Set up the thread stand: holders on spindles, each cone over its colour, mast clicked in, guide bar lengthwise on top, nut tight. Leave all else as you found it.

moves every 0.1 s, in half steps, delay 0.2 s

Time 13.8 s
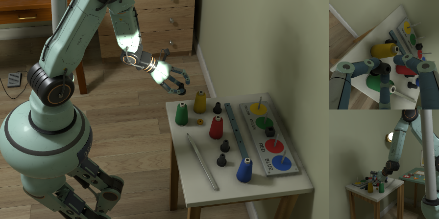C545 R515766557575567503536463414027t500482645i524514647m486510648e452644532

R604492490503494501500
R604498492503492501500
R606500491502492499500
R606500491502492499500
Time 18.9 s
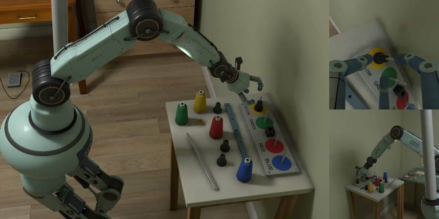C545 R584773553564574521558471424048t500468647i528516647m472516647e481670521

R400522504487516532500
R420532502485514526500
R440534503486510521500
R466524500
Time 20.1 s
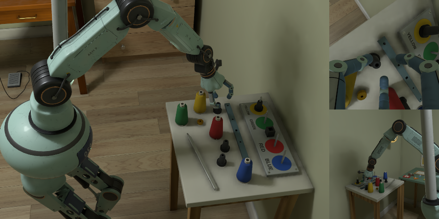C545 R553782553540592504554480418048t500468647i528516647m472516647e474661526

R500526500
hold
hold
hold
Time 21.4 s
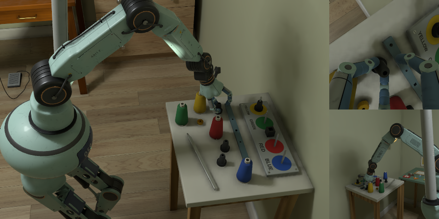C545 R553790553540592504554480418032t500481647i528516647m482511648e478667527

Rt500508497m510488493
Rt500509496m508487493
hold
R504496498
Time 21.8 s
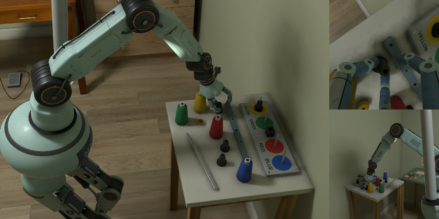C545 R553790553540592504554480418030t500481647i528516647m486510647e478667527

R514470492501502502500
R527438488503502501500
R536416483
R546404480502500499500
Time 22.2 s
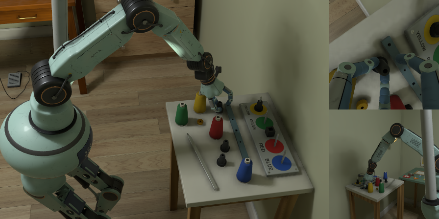C545 R554788553539592503553480418030t500481647i528516647m486510647e477666526

R557408474504500500500
R567420469
R581448461503500501500
R593474457504500500500
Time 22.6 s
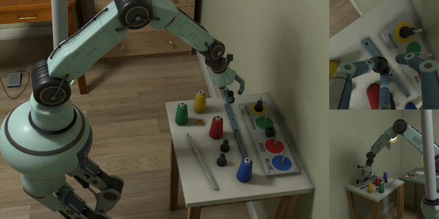C545 R564768548540592506553482417030t500481647i528516647m486510647e474660521

R603498454
R598516454504500498500
R581528461
R562530471502500499500
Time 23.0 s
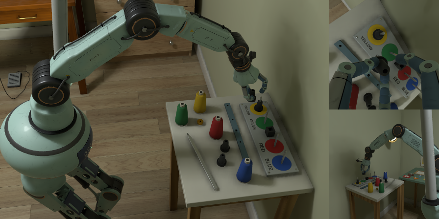C545 R583761540539592508553485417030t500481647i528516647m486510647e481669517

R534520484
hold
hold
hold
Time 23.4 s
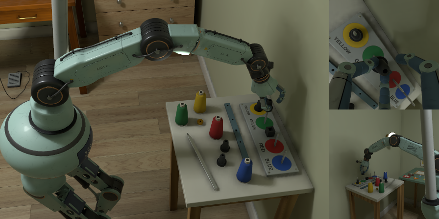C545 R597767533538592510554487417030t500481647i528516647m486510647e490684515

R500510500502506499500
R498518501504512498500
R498522501504508498500
R499526498
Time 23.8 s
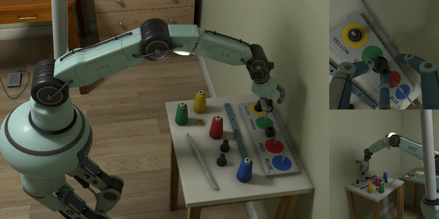C545 R597767533539591510552487416030t500481647i528516647m486510647e490684515

R501536497
R500546500
R500550500
R500550500
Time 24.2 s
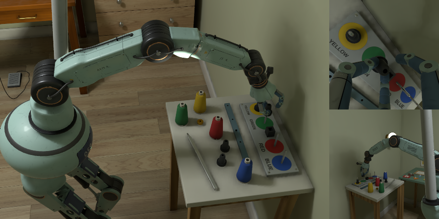C545 R596773533540591510549488414030t500481647i528516647m486510647e491686515

R500542500500502500500
R500532500
R500516500
R500504500
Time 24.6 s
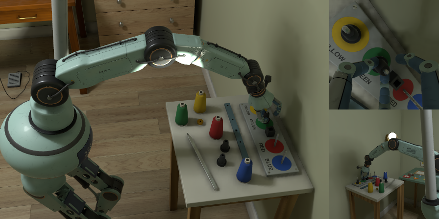C545 R597783533540591509548488413030t500481647i528516647m486510647e493692515

hold
hold
Rt500489500m491505500
Rt500491497m493504499
Rt500492497m493505499
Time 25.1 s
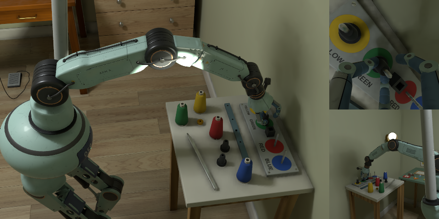C545 R597786533540591509548488413030t500481647i528516647m486510647e493693515

Rt500489499m491505500
Rt500493502
Rt500497502
hold
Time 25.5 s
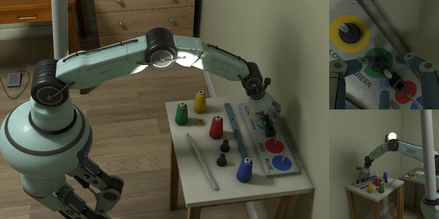C545 R597786533540591509548488413043t500471644i528516647m478514646e493693515

hold
hold
R496468497500498500500
R490436494500494500500
R471422479500486496500
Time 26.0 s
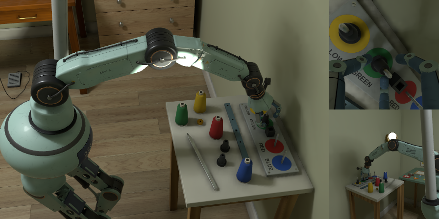C545 R597786533540591509548488413048t500467646i528516647m473516646e493693515

R449436464501476493500
R436456453500468491500
R430480449500464491500
R430496449500464491500
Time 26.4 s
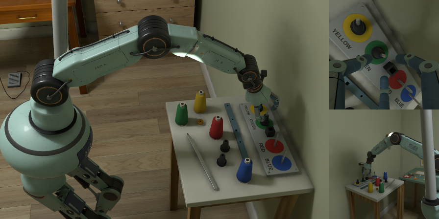C545 R592773530542590512554486417048t500468646i528516647m473516646e487677511

R431500448500464491500
R430506449500464491500
R433512452500464491500
R437520454500462491500
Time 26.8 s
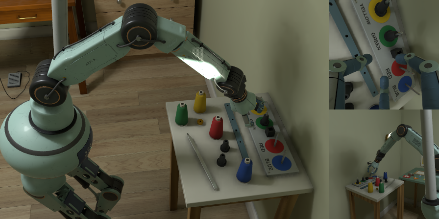C545 R575769518544586525574480436048t500468646i528516647m473516646e478663503

R440528455502462490500
R447536460500466491500
R455538467501470493500
R473524483500482496500
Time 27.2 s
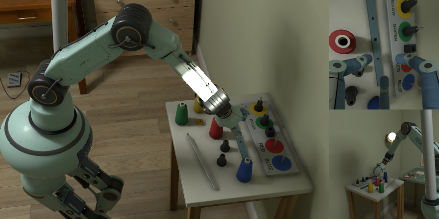C545 R562773508543583536587474457049t500468646i528516647m473516646e475660494

R490508494
hold
hold
R502526499
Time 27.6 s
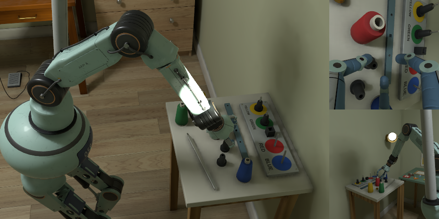C545 R555778504541581542591471469049t500468646i528516647m473516646e475661490

R504550498498498501500
R504558498
R502544499
R500526500
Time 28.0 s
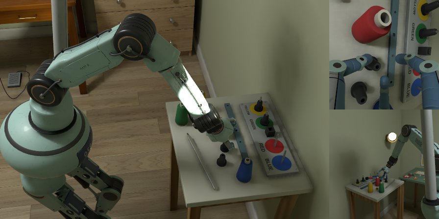C545 R556783504540582542591471470048t500468646i528516647m473516646e478665490

hold
hold
hold
Rt500513501m507495502
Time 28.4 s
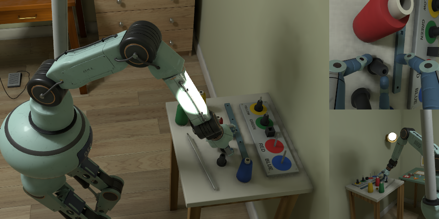C545 R556790504540582542591471470048t500468646i528516647m473516646e481669489

hold
Rt500513500m508495501
Rm509495499
hold
Rt500502499m508495497
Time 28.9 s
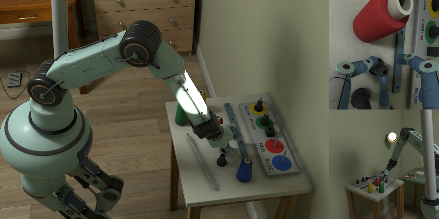C545 R556790504540582542591471470035t500480647i528516647m479512648e481669489

Rt500504498m510493495
Rt500505498m512490494
Rt500507497m512489493
Rt500509496m512487492
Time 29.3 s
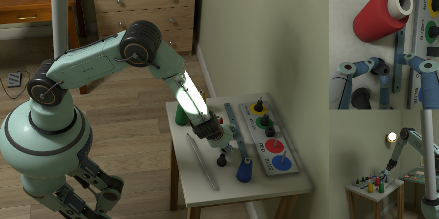C545 R556790504540582542591471470032t500481647i528516647m484511648e481669489

Rt500511495m510485492
hold
R500494500
R500466500
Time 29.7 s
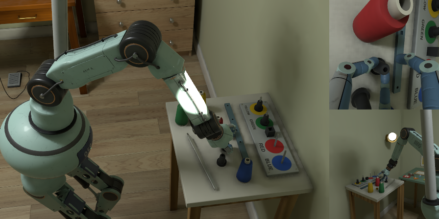C545 R556790504540582542591471470030t500481647i528516647m486510647e481669489

R500434500
R507412501501506502500
R516404500503512501500
R534420500503522501500
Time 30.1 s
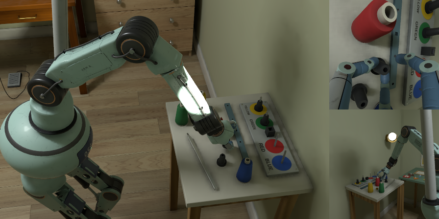C545 R556782504540582542591471470030t500481647i528516647m486510647e477664490

R550446500504530503500
R560468502505536502500
R562484501505538502500
R559494500505538502500
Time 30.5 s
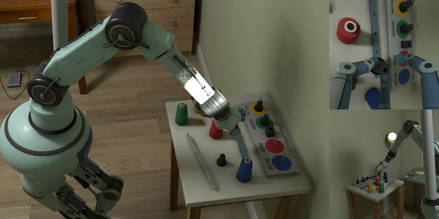C545 R562766504545581537586473456030t500481647i528516647m486510647e471657493

R557498501505536502500
R559500500505536502500
R560500502505538502500
R560500502505538502500
